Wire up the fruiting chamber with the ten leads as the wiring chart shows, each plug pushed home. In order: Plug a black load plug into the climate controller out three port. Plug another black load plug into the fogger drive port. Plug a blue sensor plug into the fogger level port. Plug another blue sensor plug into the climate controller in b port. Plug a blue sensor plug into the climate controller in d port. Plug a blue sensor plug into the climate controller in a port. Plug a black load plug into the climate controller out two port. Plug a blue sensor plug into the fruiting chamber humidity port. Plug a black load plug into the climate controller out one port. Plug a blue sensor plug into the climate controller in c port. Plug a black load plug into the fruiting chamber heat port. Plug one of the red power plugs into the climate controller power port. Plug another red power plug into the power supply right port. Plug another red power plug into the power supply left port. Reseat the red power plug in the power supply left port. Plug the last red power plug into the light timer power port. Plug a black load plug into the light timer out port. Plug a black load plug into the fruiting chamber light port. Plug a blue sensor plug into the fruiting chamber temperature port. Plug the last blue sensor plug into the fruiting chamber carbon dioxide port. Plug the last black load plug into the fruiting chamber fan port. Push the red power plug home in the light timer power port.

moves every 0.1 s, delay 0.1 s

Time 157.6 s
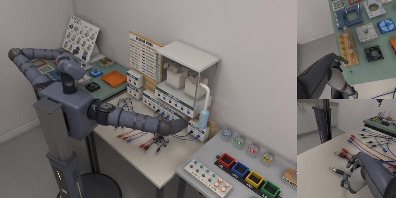C538 R513829544480590460411500546009t518530607i518564607m507543574r490540566l479539560e515742500 L357771664551585490575450456072t515512623i516394624m506456574r490460566l479461560e280701624

R497517494500499500500
R498514498
R499509500
R500504500
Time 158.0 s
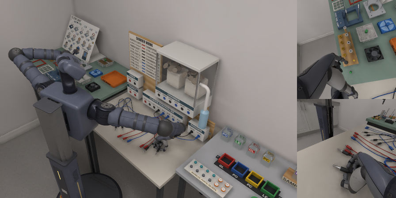C538 R512836541480589460411500545009t518530607i518564607m507543574r490540566l479539560e515744501 L357771664551585490575450456072t515512623i516394624m506456574r490460566l479461560e280701624

R500502499
hold
Rt499504500i500496500
hold
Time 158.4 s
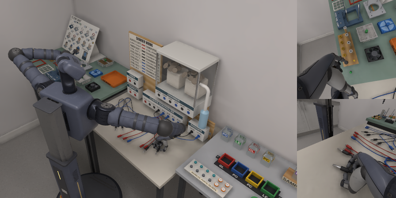C538 R512836541480590460411500545009t518530606i518564607m507543574r490540566l479539560e515745501 L356771664551585490575450456072t515512623i516394624m506456574r490460566l479461560e280701624

Rt499504500i500496500
Ri500496501
R500502500i500501501
Rt501508496i502491496m500500499r500500499l500500499
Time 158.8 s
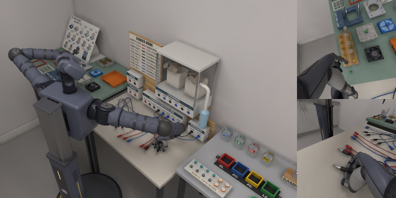C538 R511836541480590460411500545003t518534606i518560608m507543574r490540566l479539560e515745501 L356771664551585490575450456072t515512623i516394624m506456574r490460566l479461560e280701624

Rt502518489i504483489m500500497r500500497l500500497
Rt504526482i506475482l501500497
Rt503525483m500500497r500500497
Rm500500497r500500497l501501497
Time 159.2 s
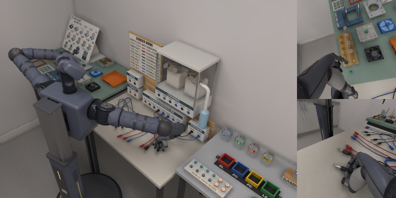C538 R511837541480590460411500545000t518536605i519558606m507543571r490540563l479539557e515745501 L357771664551585490575450456072t515512623i516394624m506456574r490460566l479461560e280701624

Rm500500497
Rm500500497r500500497
Rm500500497r500500497l500500498
hold
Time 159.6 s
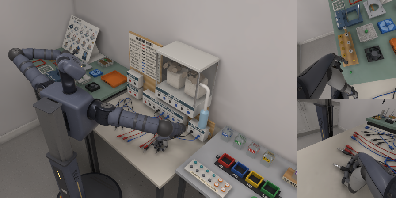C538 R512836541480590460411500545000t518537605i518558606m507543567r491540560l479540554e515745502 L357771664551585490575450456072t515512623i516394624m506456574r490460566l479461560e280701624

Rm500500497r499501497l500500498
R500500500
R500492500500500499500
R499482501499498497500m500501499r500501499l500501499
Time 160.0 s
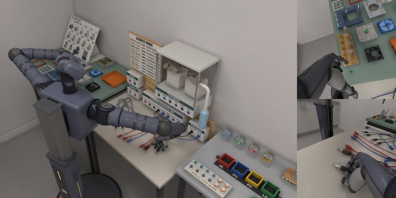C538 R512836541480590460411500545000t518537605i518559607m507543564r490541557l479540552e515745501 L357771664551585490575450456072t515512623i516394624m506456574r490460566l479461560e280701624

R498473506495494490500t502521486i505478485m500501498
R496470512492490483500t502517489i504482488r500501498l500501499
R495473516492487477500m500501498r500501499l500501499
R494478518493484475500t503519487i505479486m500501500
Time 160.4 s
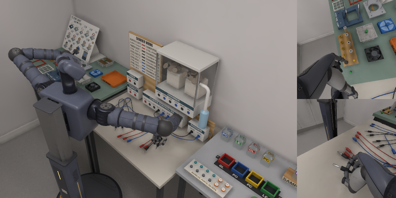C538 R511825544502588452408520534000t518537605i518559607m507544562r490542556l478541551e515741498 L357771664551585490575450456072t515512623i516394624m506456574r490460566l479461560e280701624

R493482522495480479500t503522485i505478484r500502500e506490523
R492486526497475484500
R492489530499471491500t502518489i504481488m500500499r499501499l500501499
R491493532500470497500t501514492i503485491m500501498r499501498
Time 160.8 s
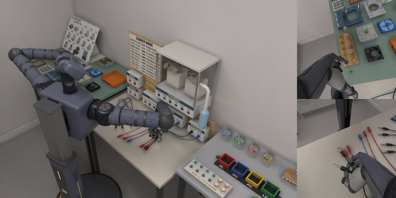C538 R510817555542579456412548501000t518537605i518558607m507545562r490543556l478542550e517737507 L357771664551585490575450456072t515512623i516394624m506456574r490460566l479461560e280701624

R491496532500469502500t501510494i503488493m500500499
R491498531499469505500i502488493r500501500
R492499531497470507500m500499501r500500501l500499501
R492500531496470508500
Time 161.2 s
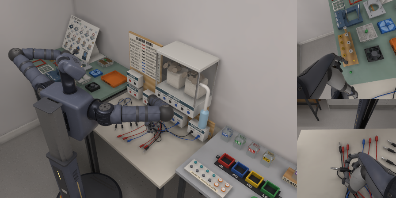C538 R507816570555581478419545461001t517536605i522558607m507545561r490544555l478543549e518736522 L357771664551585490575450456072t515512623i516394624m506456574r490460566l479461560e280701624

R492500531495470508500e495498536
R492499530495470507500e492497538
R492499530494470506500
R492500530493469505500
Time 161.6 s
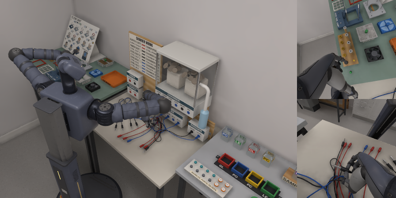C538 R503816584551586496441532426001t518535605i519558607m507545562r490544555l477542550e515736539 L357771664551585490575450456072t515512623i516394624m506456574r490460566l479461560e280701624

R493500531492469504500
R493500531492470503500
R492500531492470502500
R492500530492470501500
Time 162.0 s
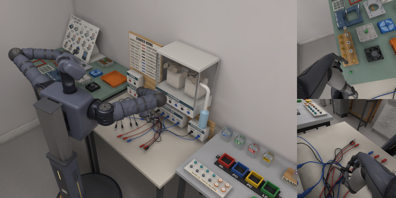C538 R500816598545589508479519404001t518535605i519558607m507545562r490544555l477542550e510736554 L357771664551585490575450456072t515512623i516394624m506456574r490460566l479461560e280701624

R493500530492470500500
R493501531492470500500
R492503532492469499500
R493505531494469498500
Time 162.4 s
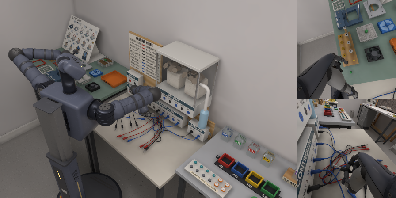C538 R497817612539591516524506403001t518535605i519558607m507545562r490544555l477542550e502736567 L357771664551585490575450456072t515512623i516394624m506456574r490460566l479461560e280701624

R493508530496471498500t502515492i502486492m500500501r500499500l501500500
R495511528498473499500t503517490i504484491
R498515526499479500500t503520488i503481488
R501517522500486500500t504522485i502479485
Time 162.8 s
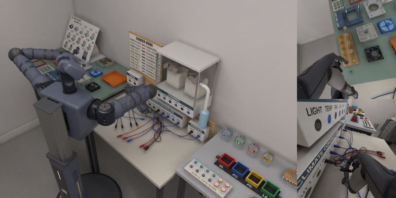C538 R494821625532591525562500422001t517536605i519558607m507545563r490543556l478542550e495737575 L357771664551585490575450456072t515512623i516394624m506456574r490460566l479461560e280701624

R502515517500493500500t504524483i505478484
R502511512t505526482i506477483
R501505506501500500500t505524483i505478484
R500502501t504520487i504481487m500501499r500501499l500501500
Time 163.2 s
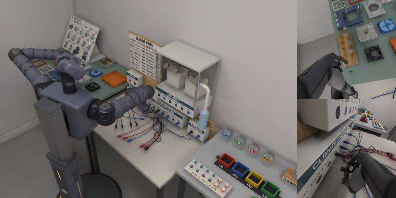C538 R495826631530591528569500428000t517536605i519558607m507545563r490543556l478542550e492740578 L357771664551585490575450456072t515512623i516394624m506456574r490460566l479461560e280701624

Rt503516490i503484490m500501498r500501498l500501499
R500500499500500500500t502512494i502488494
Rt502511494i502489494r500500499
R502499501497501503500m500499501r500500501l501499501
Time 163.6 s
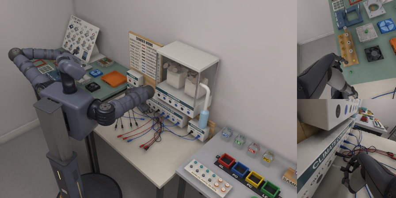C538 R495827632529591528569500428001t518536605i519558607m507546561r490544554l477543549e492741579 L357771664551585490575450456072t515512623i516394624m506456574r490460566l479461560e280701624

R503499502495502505500
R504500502494502506500
R503501502494502506500
R503500503
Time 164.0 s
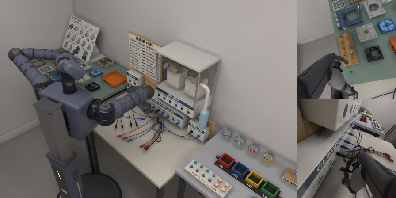C538 R496827632524594522568500426001t518535606i520558607m507545562r490544555l478542550e491741579 L357771664551585490575450456072t515512623i516394624m506456574r490460566l479461560e280701624

R503499503
R503500503
R503500503
R504500504
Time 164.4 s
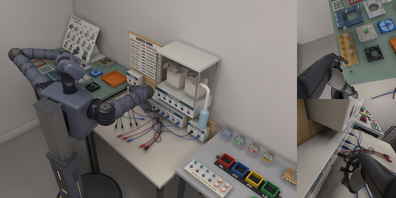C538 R497827633522596519567500426001t517535606i520558607m507545562r490544555l478542550e491742579 L357771664551585490575450456072t515512623i516394624m506456574r490460566l479461560e280701624

R505499505t504515491i501486491m500500501
R505499505t505518489i502484489
Rt506520487i503481487
Rt506522485i504480486
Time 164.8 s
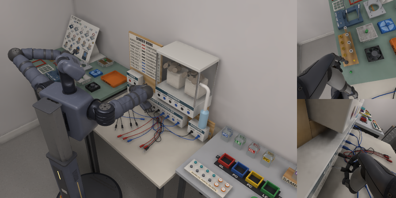C538 R497827634522596519567500426001t516536605i519558607m507545563r490544555l478542550e490742580 L356771664551585490574450456072t515512623i516394624m506456574r490460566l479461560e280701624

R505500504500500500500t507525483i505478484
Rt507526482i506477483
hold
R504500503
R501500500500500500500
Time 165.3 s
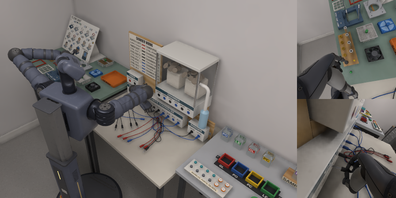C538 R497827634521596519567500426000t516536605i518558607m507545563r490544555l478542550e490742580 L356771664552585490574450456072t515512623i516394624m506456574r490460566l479461560e280701624

R498500497
R496500495
R495499495500500499500t505524483i505478484
R495499496505499495500t504520487i504481488m500501499r500500499l500501500
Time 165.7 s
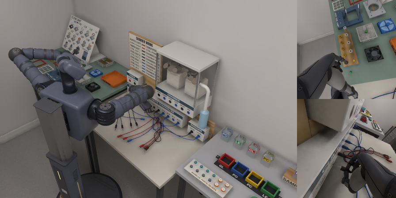C538 R497827633521596519567500426000t518536605i518558607m507545563r490544555l478542550e491741579 L357771664551585490575450456072t515512623i516394624m506456574r490460566l479461560e280701624

R495500497509497491500t504516490i503485491m500501498r500501498l500501499e500495501
R497500498507498493500t503512493i502488494
Rt503514492i503486492r499500500
Rt503517490i504484490m500499501l500499501
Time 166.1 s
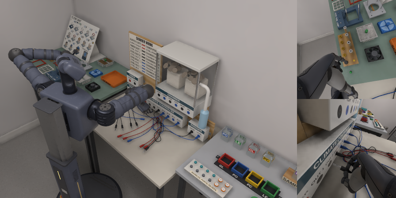C538 R495827632529591528569500428001t520536605i519558607m507546561r490544554l478543549e491740579 L357771664551585490575450456072t515512623i516394624m506456574r490460566l479461560e280702624

Rt502513493i503487493
Rt501511494i502489494
R499500500499500501500
R500500501498498503500
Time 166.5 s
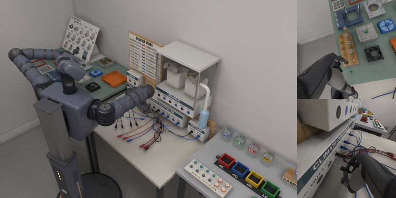C538 R495827632530591528569500428001t520536605i518558607m507545562r489544555l477542550e491740579 L357771664551585490575450456072t515512623i516394624m506456574r490460566l479461560e280702624

R502500502496497504500
R503500502495497505500
R503501502495497505500
R503500502497498503500
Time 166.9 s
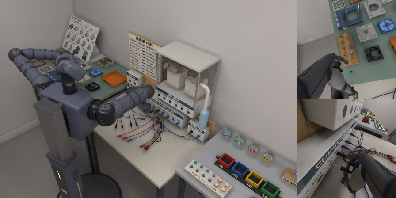C538 R495827632525594525571500430001t520536605i518558607m507545562r489544555l477542550e492739578 L357771664551585490575450456072t515512623i516394624m506456574r490460566l479461560e280702624

R503500503
R503500503
R502500503
R503499504r501499501
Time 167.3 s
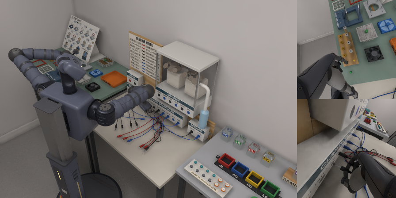C538 R497827633520595522573500432001t520536605i518558607m507545562r489544555l477542550e492740578 L357771664551585490575450456072t515512623i516394624m506456574r490460566l479461560e280702624

R504499505
R503500503
hold
hold
